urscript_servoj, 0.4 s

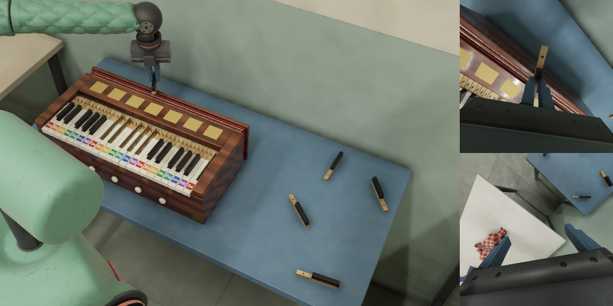R joints 119 57 -105 88 -75 100 -130, 809 -462 438, 0 0 -100, 35 94 0, 110. L joints 115 76 -117 115 93 -84 -97, 654 490 198, 1 0 -100, 72 -70 0, 9. Torso joints 571. Camera -18 -520 1243, 46 46 -76, 72 -69 1
servoj([2.0844, 0.9959, -1.8314, 1.5326, -1.3022, 1.7498, -2.2604]) # right
rq_move(0) # right
servoj([2.0064, 1.3294, -2.0447, 2.0052, 1.6285, -1.4717, -1.6909]) # left
rq_move(234) # left
set_torso([0.571])

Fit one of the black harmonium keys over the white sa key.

servoj([2.0827, 0.9938, -1.8322, 1.5295, -1.3028, 1.7492, -2.2618]) # right
servoj([2.0442, 1.5181, -2.0358, 2.2747, 1.5909, -1.5548, -1.8932]) # left
rq_move(255) # left
